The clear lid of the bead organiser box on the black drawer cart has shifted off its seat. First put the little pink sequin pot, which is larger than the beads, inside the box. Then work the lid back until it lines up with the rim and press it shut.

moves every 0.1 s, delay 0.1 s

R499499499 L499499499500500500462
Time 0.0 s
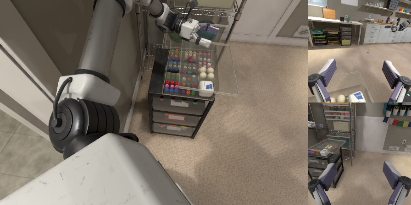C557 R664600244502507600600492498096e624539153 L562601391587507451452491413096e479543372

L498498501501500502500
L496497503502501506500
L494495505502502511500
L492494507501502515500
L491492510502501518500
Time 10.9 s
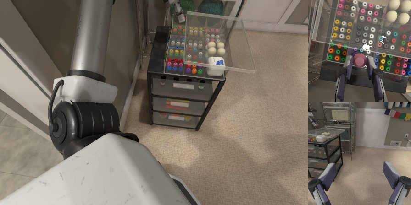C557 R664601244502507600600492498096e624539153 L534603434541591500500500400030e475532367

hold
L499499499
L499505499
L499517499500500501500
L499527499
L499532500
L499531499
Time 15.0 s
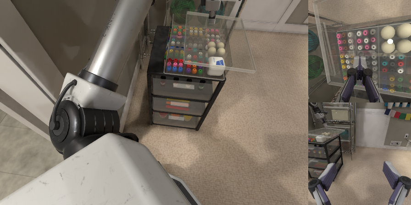C557 R664601244502507600600493498096e624539153 L572603423524593528468535412000e509526353

L549503486515511506500
L549503486515511506500
L549504486515511507500
L549504486515511507500
L549503486515511507500
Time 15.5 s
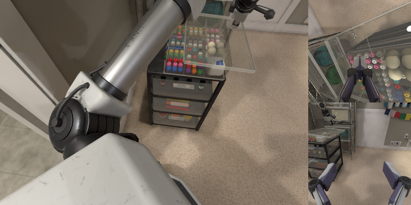C557 R664601244502507600600493498096e623539153 L597605416520586547447550431000e530533342

L547503487515510506500
L543502488514510506500
L536502490512508505500
L527501492509506503500
L514501496505504501500
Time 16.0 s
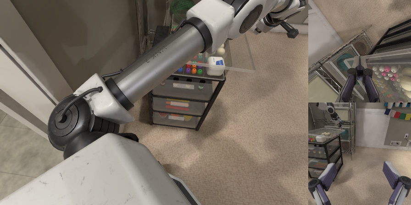C557 R664601244502507600600493498096e623539153 L618607410519577561433556451000e543547334

hold
hold
hold
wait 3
L498499501
hold
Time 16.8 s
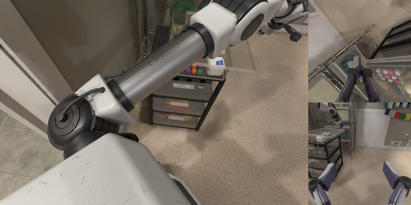C557 R664601244502507600600493498096e623539153 L619607410520576562432557454000e544548333

hold
hold
L498511499
L497523499
L492529499
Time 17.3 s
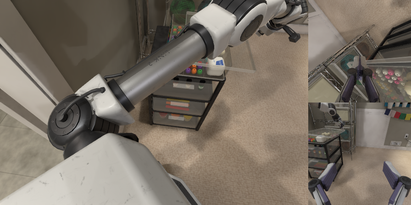C557 R664601244502507600600493498096e623539153 L619611410520576562432557454000e544550334

L486524501
L479513503
L473505504
L470500504
L470500504
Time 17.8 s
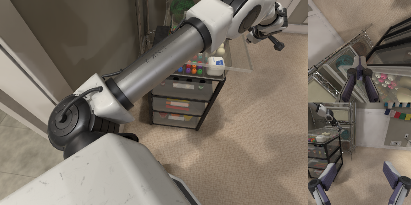C557 R664601244502507600600493498096e623539153 L609618412521575562432557454000e540543336

L471500505
L471500505
L475499504
L480499503
L484499502
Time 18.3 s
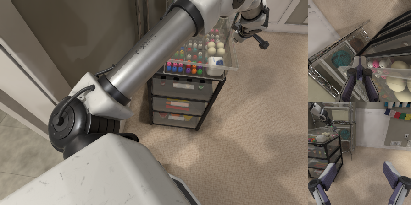C557 R664601244502507600600493498096e624539153 L597618414521575562432557454000e533534339

L485499502
L490500501
hold
hold
hold
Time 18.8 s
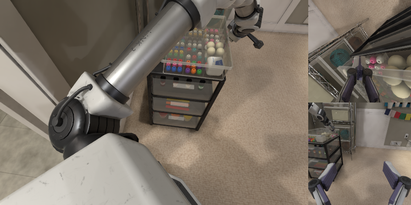C557 R664601244502507600600493498096e623539153 L593618415521575562432557454000e531532340

hold
L501487499
L503475499
L500463499498499499500
L491465499496497498500
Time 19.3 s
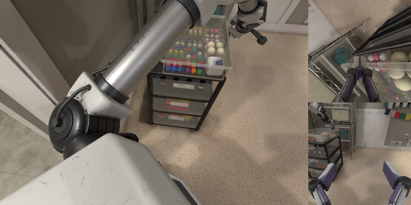C557 R664601244502507600600493498096e623539153 L594610414520576562432556453000e530528338

L472476501492496497500
L454491503488494496500
L444500504486493495500
L442502504486493495500
L443502503487493495500
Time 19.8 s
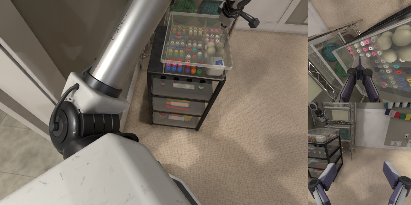C557 R664601244502507600600493498096e624539153 L574604415521585549441551437000e511517344

L446502503487493495500
L455503502489494496500
L465505502491495498500
L478510501495497499500
L488514500497498500500
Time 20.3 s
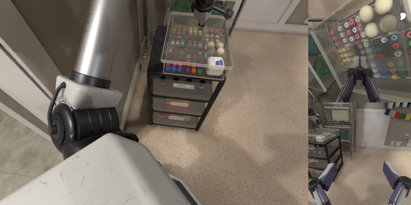C557 R664601244502507600600492498096e624539153 L555606417523590536450543425000e491515353

L494517500
L498516500
L500511498
L501504497
hold
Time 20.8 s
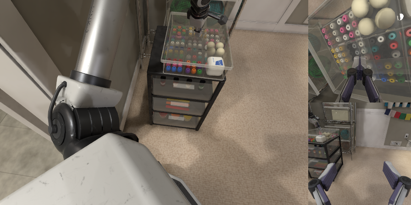C557 R664601244502507600600492498096e624539153 L554612416522591536451542424000e492518355

hold
L500505499
L500508499
L499511499
L499513499
L499513499
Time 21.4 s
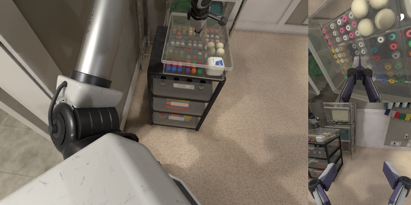C557 R664601244502507600600492498096e624539154 L554613417523590537451543424000e493518355

hold
hold
L499503499
L499492500498500500540
L498480499499500500540
L495468497500500500540
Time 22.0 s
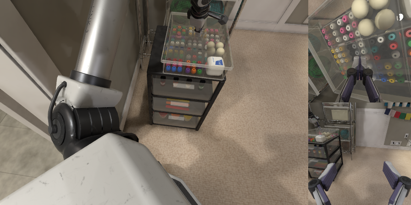C557 R664601244502507600600493498096e624539153 L553610416523591536451542424016e491516353

L492462491500500500540
R499499499 L490459487500500500540
L489460484500500500540
L489462484
L491469486
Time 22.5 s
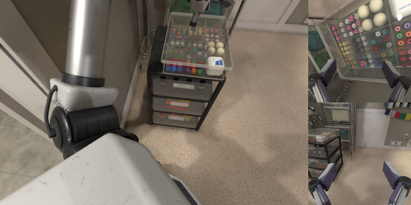C557 R664601244502507600600492498096e624539153 L550592411523590536451543424095e483508348

L493477490
R499499500 L496487495
hold
hold
hold
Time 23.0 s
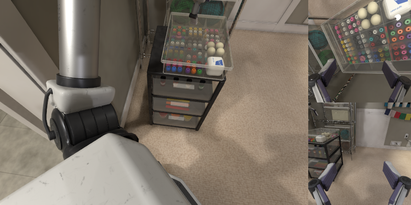C557 R664601244502507600600493498096e624539153 L548584408523591536451542424095e478503344

hold
hold
hold
L500500499
hold
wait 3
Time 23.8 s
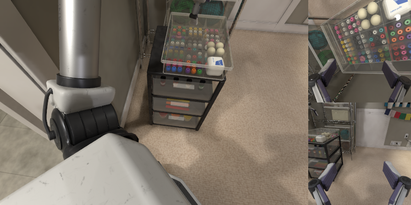C557 R664601244502507600600493498096e624539153 L548584408523591536451542424095e479503344

hold
hold
hold
hold
hold
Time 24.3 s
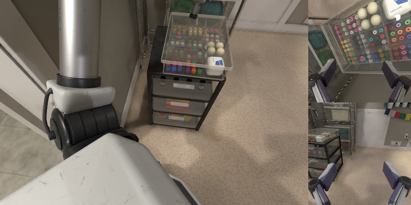C557 R664601244502507600600493498096e624539153 L548584408523591536451542424095e479503344

hold
hold
hold
hold
hold
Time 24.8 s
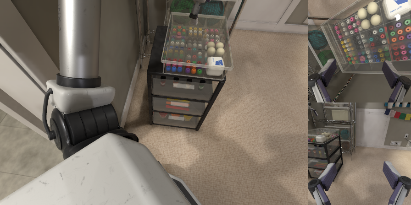C557 R664601244502507600600493498096e624539153 L548584408523591536451542424095e479503344

done
